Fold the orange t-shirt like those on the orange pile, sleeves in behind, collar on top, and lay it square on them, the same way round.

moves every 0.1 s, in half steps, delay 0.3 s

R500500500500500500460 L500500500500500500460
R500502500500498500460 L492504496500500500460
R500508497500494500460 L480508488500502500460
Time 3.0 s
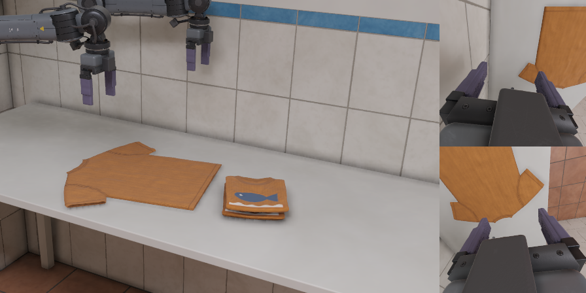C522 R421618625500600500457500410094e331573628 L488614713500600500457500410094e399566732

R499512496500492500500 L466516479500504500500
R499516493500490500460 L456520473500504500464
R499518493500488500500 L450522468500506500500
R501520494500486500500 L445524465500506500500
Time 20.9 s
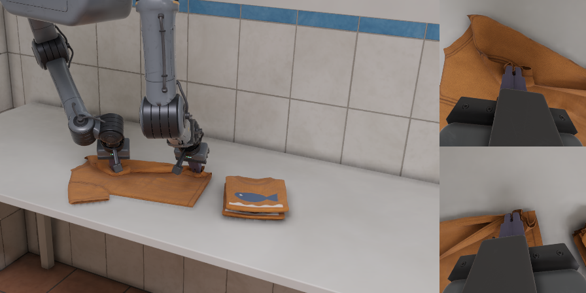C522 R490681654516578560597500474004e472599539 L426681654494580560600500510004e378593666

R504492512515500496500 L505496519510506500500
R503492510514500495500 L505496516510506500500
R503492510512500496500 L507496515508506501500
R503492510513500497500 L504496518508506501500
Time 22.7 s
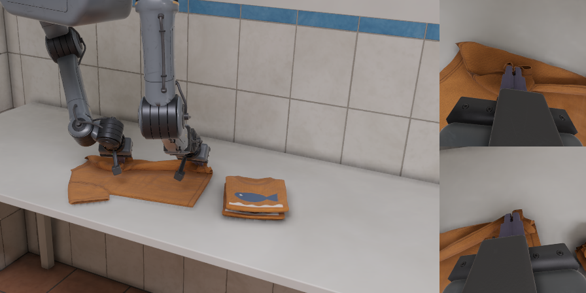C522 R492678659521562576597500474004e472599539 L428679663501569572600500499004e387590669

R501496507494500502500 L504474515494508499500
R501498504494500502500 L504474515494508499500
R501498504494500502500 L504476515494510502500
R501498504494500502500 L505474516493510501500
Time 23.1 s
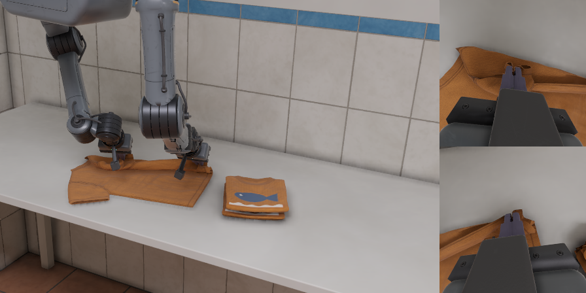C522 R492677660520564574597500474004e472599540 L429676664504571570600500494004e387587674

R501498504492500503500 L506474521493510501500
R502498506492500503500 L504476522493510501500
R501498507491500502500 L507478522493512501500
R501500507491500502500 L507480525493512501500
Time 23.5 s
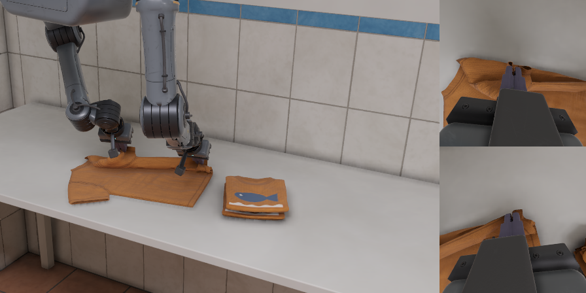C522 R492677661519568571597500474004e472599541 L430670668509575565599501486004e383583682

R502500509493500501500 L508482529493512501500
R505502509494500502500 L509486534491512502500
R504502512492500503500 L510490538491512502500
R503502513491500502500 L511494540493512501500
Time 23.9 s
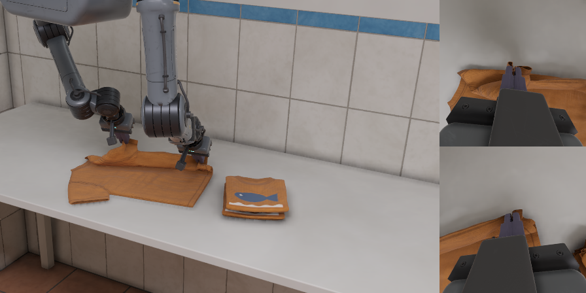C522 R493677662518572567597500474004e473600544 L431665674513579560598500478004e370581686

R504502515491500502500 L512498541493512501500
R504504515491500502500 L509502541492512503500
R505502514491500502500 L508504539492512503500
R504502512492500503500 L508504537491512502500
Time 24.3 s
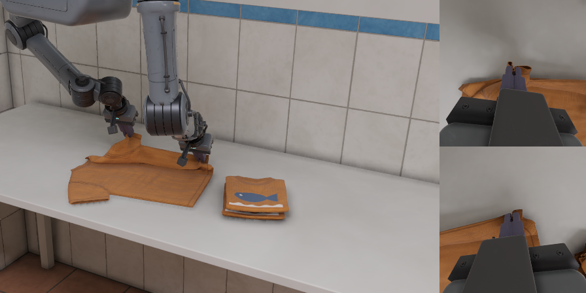C522 R493677665516577562597500474004e474600548 L434664683517583554595500469004e350583681

R503502510492500503500 L507504532491514502500
R502502509491500502500 L504504525494512502500
R501502507 L504504518496508501500
R501500504 L503502508499506498500
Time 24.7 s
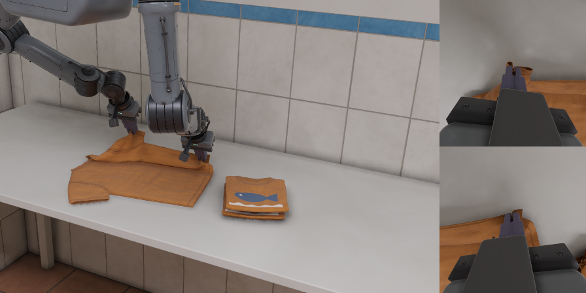C522 R494678668515580557597500474004e474601553 L435665691520586546592500460004e341584673

R502498499504500499500 L501498494505500496500
R500496497510500497500 L499496488512496496500
R499496493513500497500 L495496481514494495500
R498496491513500497500 L492494473514492495500
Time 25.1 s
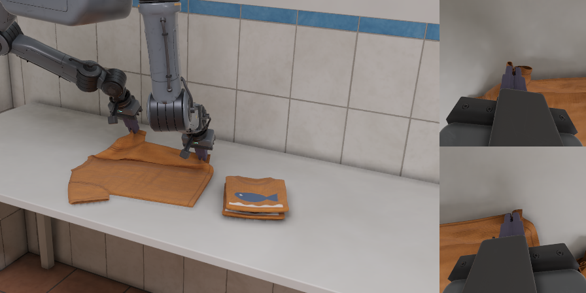C522 R494678669515581557597500474004e475601554 L436665692522586545590499457004e340584673

R497496490512500496500 L491494469514492495500
R497496490512500496500 L491494466514492495500e557502524
R497496487512500496500 L490496465512492496500e566506517
R499496488510500497500 L490498467512494496500e568514503
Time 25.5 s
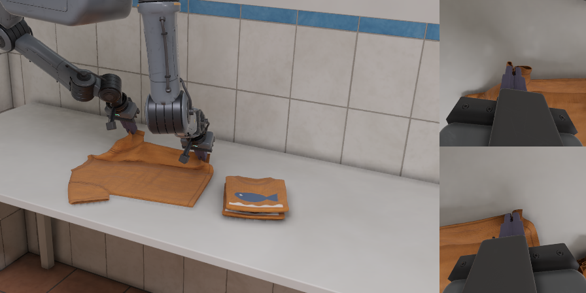C522 R494677667517575564597500474004e474600549 L434664687523580555592500462004e347583679

R497496490509500498500 L491498472510494497500e559516492
R498498494507500499500 L499498476508496497500e531526468
R498498497506500498500 L503500478506496495500e477546419
R498498491508500497500 L494502479508496497500e438558371
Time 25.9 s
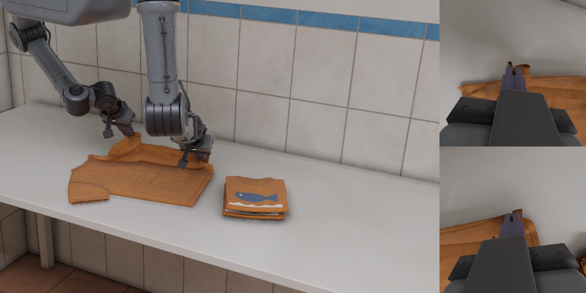C522 R493676665518569570597500474004e473600545 L432663680523574563594500466004e360585680

R495498486509500498500 L484504479512494499500e440546361
R497500490510500497500 L485506481515494496500e466530385
R501498494510500497500 L491506482515494496500e484520408
R498498494509500498500 L492508483513494497500e495514425
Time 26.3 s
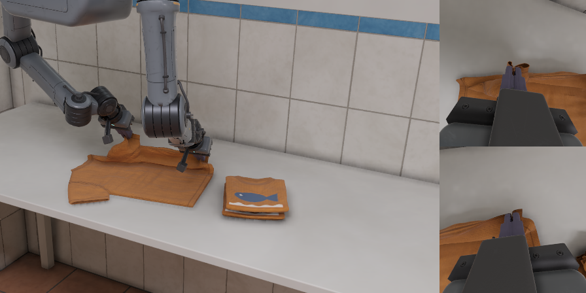C522 R493676663519565574597500474004e472600542 L431664674523570567595500469004e352595657

R497500492509500498500 L492510481510494497500e502508440
R497500492510500497500 L494510482510496497500e505506451
R498500494509500498500 L496508485510496497500e507506457
R498502494508500497500 L496508485510496497500e508504461
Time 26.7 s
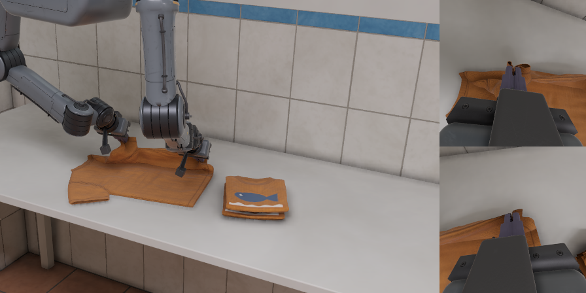C522 R492675661520559578597500475004e472599540 L430665670521563575596500473004e350598640

R501500494508500497500 L497510487509496498500e510502464
R498500494507500499500 L496510488508496497500e510502467
R499500496507500499500 L497510487508496497500e509502470
R499500496 L498506491e508500478
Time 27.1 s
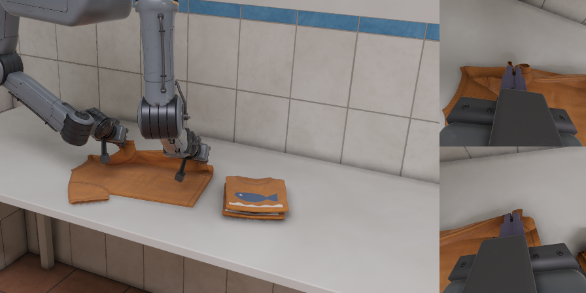C522 R492675660522553582597500475004e471599538 L429667667520557580597500476004e352599631

R499500498502500499500
hold
hold
hold
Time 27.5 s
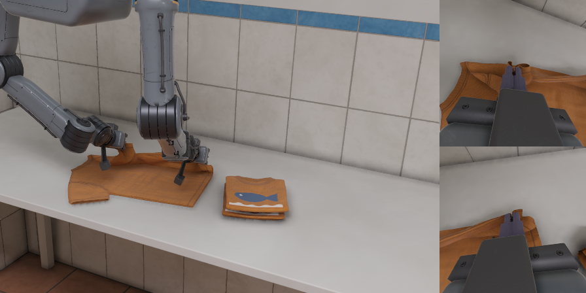C522 R492675659522550584597500475004e471599538 L428669665519554582597500477004e353599626

hold
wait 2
R500502497 L499504496502498499500
L498508491e502500480
R499502493500502500500 L497510487e502498473
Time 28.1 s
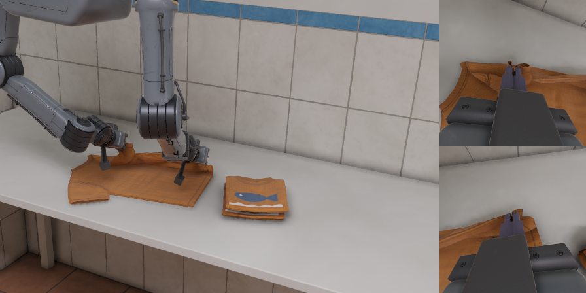C522 R492675659522550584597500475004e471599538 L428669665519554582597500477004e353599627

R498502491 L495510484500498500500e505498474
R498504491 L495512484e506498472
R498504491 L498512481500498500500e509498473
R498502491 L496512482e509498473
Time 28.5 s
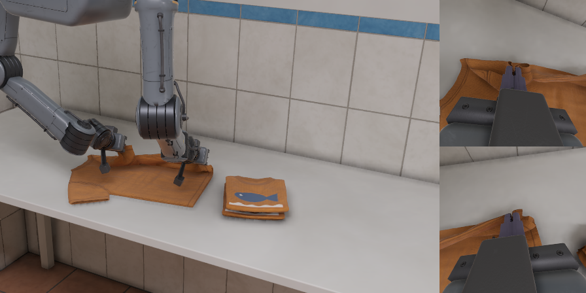C522 R492676658522550584597500474004e470599537 L428671663518553583598499479004e354599622

R498502491 L496512482500498500500e510498474
R499502493 L497510487e510498477
R499502496 L500508490500498500500e507498479
L499504496
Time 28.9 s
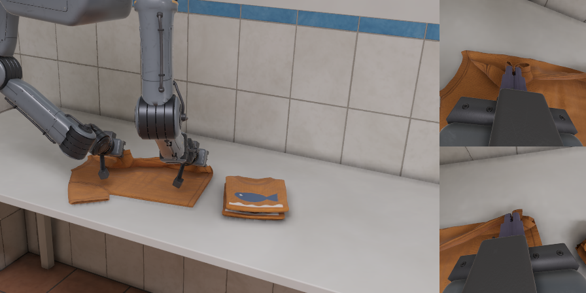C522 R491676656522550584597500474004e470598536 L427673659517553583598500480004e356599616

hold
hold
hold
hold
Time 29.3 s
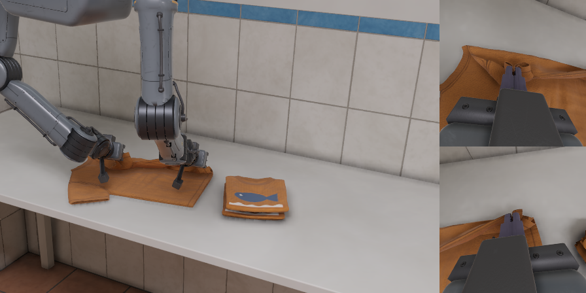C522 R491677656523550584597500474004e470598535 L427675658516553583598500481004e357598613

R500500500500500500540 L500500500500500500540
hold
hold
hold
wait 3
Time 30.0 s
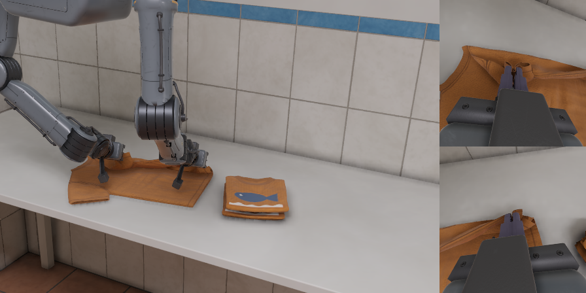C522 R491677656522550584597500474016e470598535 L427675658516553583598500481022e357598613

hold
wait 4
R500498497 L498498497
R497496490497500500500 L496496488498500501500
R494496482496500501500 L495494481497498502500e493494478
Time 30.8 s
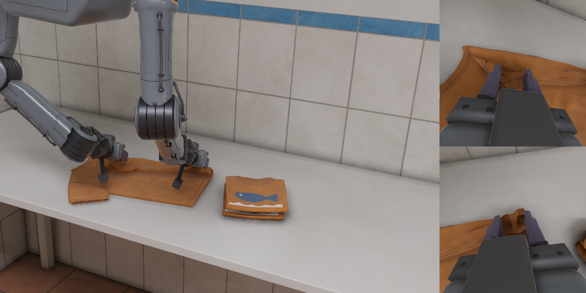C522 R491677656523550584597500474044e470598535 L427675658516553583598500481044e357598613

R494494479496500501500 L494492476496498501500e489492470
R494492476496500501500 L493490475496498501500e488490471
R493488478494500502500 L492488476496498501500e488486469
R494486476491500502500 L493484475493498501500e488484461
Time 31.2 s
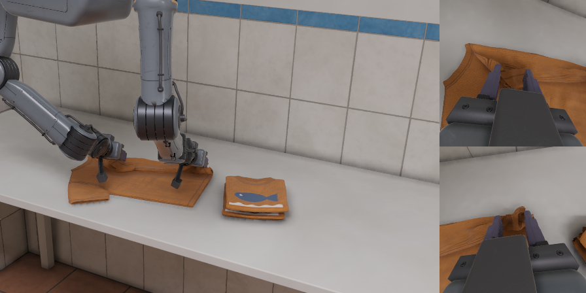C522 R490676652522552582597500474044e470598532 L426673654515555582598500482044e355597609

R495482474487500503500 L493482472487494503500e487482457
R493478475481500505500 L493480472481490502500e489480453
R496474478476500508500 L493478475477488500500e493480455
R497470480475500507500 L494476476476486501500
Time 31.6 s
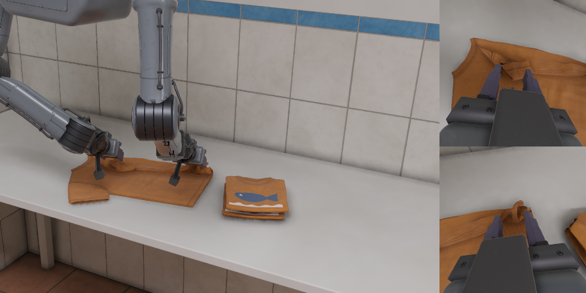C522 R489672647521558578597500474044e470595526 L424670648512560579599500485044e352594601

R498468478475500507500 L496474478476486501500
R497470480475500507500e515496491 L495474481477486503500
R498470484478500507500 L496476482478488502500
R499472486481500505500 L498478484481488502500
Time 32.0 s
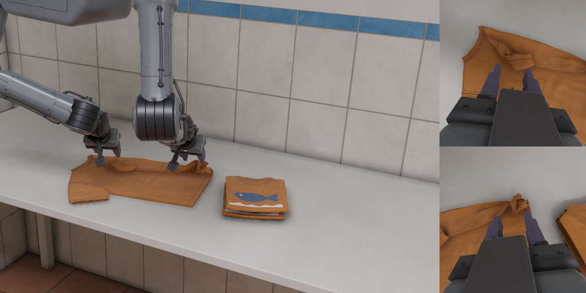C522 R488666642518573566597500474044e471593521 L423665643504574567600499495044e351590593

R497476487482500504500 L498482484483490501500
R500482490487500503500 L497486487486492501500
R500492497494500502500
R500498500
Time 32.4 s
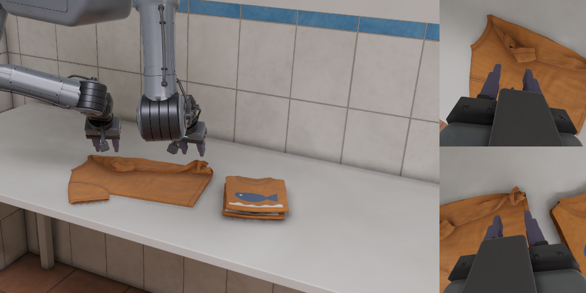C522 R487660638515583554597499474044e473593521 L422660639498583555600500504044e354588588

hold
hold
R502500503497496500507 L501498504498506501510
R504500505496490498500 L501498507498512504500e495496496
R503498508496488498500 L499498508498514504500
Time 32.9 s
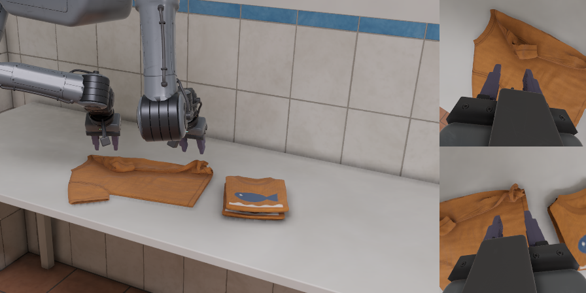C522 R487659638514585551597500474044e473593521 L422659638497585553600500505044e355588587

R502500506496486498500 L501500507496516505500e491492492
R503500510495484496500 L500500510496518505500e493490488
R506498511495482496500 L500498510496520505500e489494493
R506498511495482496500 L499498511495522506500e489494493
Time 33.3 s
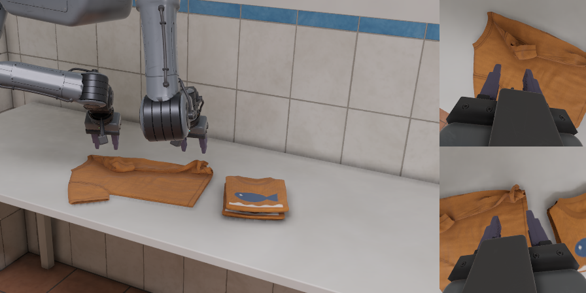C522 R488658639512586550598498481051e475594523 L422658639499586551600503496054e353587586

R505500509492480496500 L500500510495524506500e493492491
R506500511492478496500 L501500512495526506500e490496497
R507500512492478496500 L501500514493528508500e490498503
R507502512491476495500 L499500516493528508500e489502509
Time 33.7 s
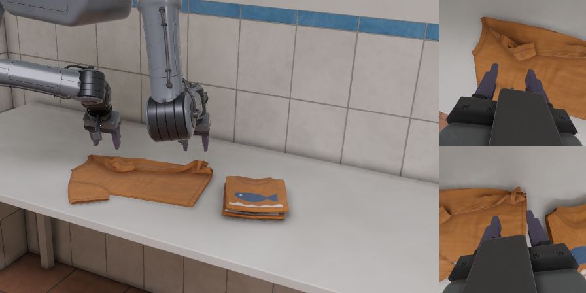C522 R489658641507588547600494495051e478595527 L422658642503588548598507480054e351585584

R508502514491474495500 L500502513493530508500
R507502512491474495500 L499502516492532509500
R507502515489474496500 L499502516492532509500
R507502515489472496500 L501502514492532509500
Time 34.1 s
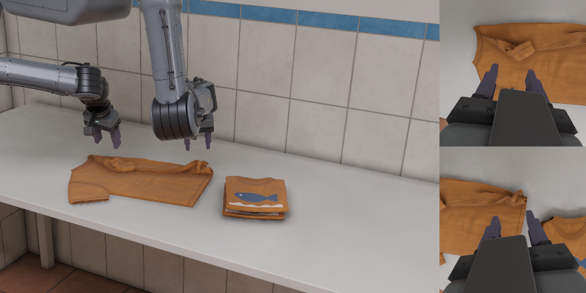C522 R490659643503591542599491514051e480597534 L422658645508590543591511459054e349586587

R508504514491472495500 L499504516493534511500
R507506512491470495500 L499506516493534511500
R507506512489470496500 L499506516492534509500
R508506514488472494500 L499506516492534509500
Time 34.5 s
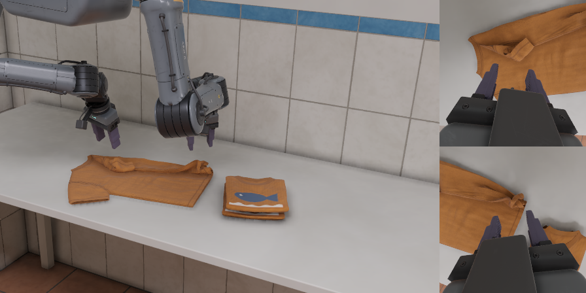C522 R492659647498594535593489535051e482599543 L422659648511593534576514437054e346588593

R507506515489472493500 L499506516492536509500
R507508512491472495500 L499508516492534509500
R506510511489472496500 L498508514492534509500
R507510509489472496500 L500508513492534509500
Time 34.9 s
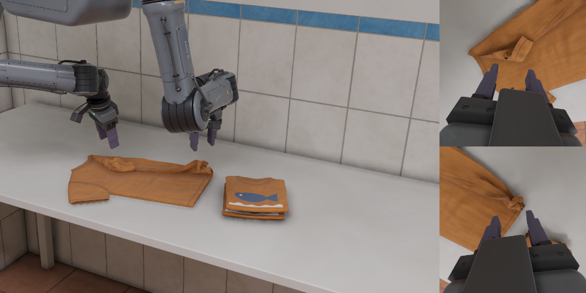C522 R494660650496596527582488556051e485599554 L422660651512596525556515418054e344591600

R507510509491472495500 L500510513492532509500e489510544
R507510509491474495500 L500510513493532508500e491508537
R506510511491474495500 L499510511493530508500e500506520
R505510509491476495500 L500510510493528508500e507504512
